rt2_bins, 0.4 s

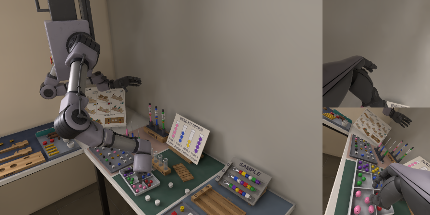R 175 -396 805, 1 11 -99, 37 92 11, 9, tips 15 30 124, 22 64 126, 5 43 74, -11 40 66, -27 38 59. L 344 108 1104, 40 -89 -22, -88 -30 -37, 96, tips 15 12 123, 26 -105 124, 5 -106 125, -16 -106 121, -40 -102 103. Base. Camera -98 -1221 1560, 39 82 -41, 90 -44 -3

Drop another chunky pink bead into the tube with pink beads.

0 126 117 125 107 131 121 232 128 128 128 128 128 128 128 128 128 128 128 128 128 128 128 128 128 128 128 128 128 0 128 128 128 128 128 128 128 128 128 128 128 128 128 128 128 128 128 128
